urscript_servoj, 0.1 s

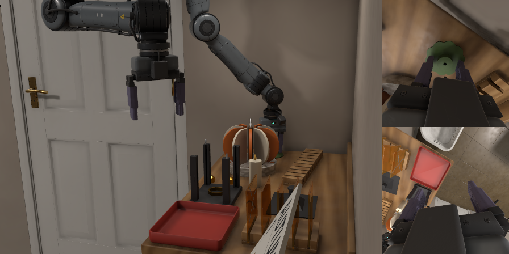R joints -39 -8 13 131 50 -92 -13, 160 -350 1120, 0 0 -100, -78 -62 0, 94. L joints 3 5 27 45 -5 -49 85, 307 412 827, 0 0 -100, 94 33 0, 50. Torso joints 786. Base. Camera 542 -1247 1310, -31 92 -23, 95 31 -3
servoj([-0.6823, -0.1363, 0.2196, 2.2932, 0.8652, -1.6128, -0.2205]) # right
rq_move(0) # right
servoj([0.0476, 0.0823, 0.4756, 0.7834, -0.0789, -0.8587, 1.4872]) # left
rq_move(120) # left
set_torso([0.786])
set_base([0.000, 0.000, 0.0000])

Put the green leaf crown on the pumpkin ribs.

servoj([0.0721, 0.0939, 0.4731, 0.7218, -0.0742, -0.8237, 1.4815]) # left
